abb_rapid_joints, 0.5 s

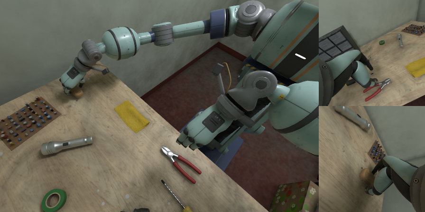R joints 57 51 -40 51 50 -51 -22, 681 -620 31, 5 -41 -91, 99 11 0, 27, tips 15 18 124, 15 76 125, 6 44 74, -10 40 66. L joints 97 9 -87 94 60 -81 90, 563 -107 188, 0 -18 -98, -100 1 0, 18, tips 15 -24 124, 15 -70 125, 6 -44 74, -10 -40 66. Torso joints 410. Camera 761 -71 583, -45 -33 -83, -69 71 9
T_ROB_R: MoveAbsJ [57.3,50.8,-39.6,50.6,49.5,-51.3,-21.6], vmax, fine, tool0;
T_ROB_R: g_MoveTo 26.6;
T_ROB_R: Set_thumb [14.9,18.1,124.0];
T_ROB_R: Set_index [15.0,75.6,124.9];
T_ROB_R: Set_middle [6.3,43.8,74.0];
T_ROB_R: Set_ring [-10.0,40.4,65.5];
T_ROB_L: MoveAbsJ [96.7,9.3,-87.2,93.6,59.8,-80.9,89.5], vmax, fine, tool0;
T_ROB_L: g_MoveTo 17.6;
T_ROB_L: Set_thumb [14.7,-24.3,124.0];
T_ROB_L: Set_index [15.0,-70.1,125.3];
T_ROB_L: Set_middle [6.4,-43.8,74.2];
T_ROB_L: Set_ring [-9.7,-40.4,65.6];
Set_torso [409.7];

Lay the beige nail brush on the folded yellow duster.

T_ROB_R: MoveAbsJ [57.3,50.8,-39.6,50.7,49.5,-51.3,-21.6], vmax, fine, tool0;
T_ROB_R: g_MoveTo 5.5;
T_ROB_R: Set_thumb [15.6,28.6,122.9];
T_ROB_R: Set_index [16.5,63.4,124.0];
T_ROB_R: Set_middle [6.3,43.9,73.9];
T_ROB_R: Set_ring [-10.0,40.3,65.8];
T_ROB_L: g_MoveTo 17.8;
T_ROB_L: Set_thumb [14.8,-24.1,124.0];
T_ROB_L: Set_index [14.4,-69.5,125.2];
T_ROB_L: Set_middle [6.3,-43.7,74.0];
T_ROB_L: Set_ring [-9.7,-40.4,65.7];
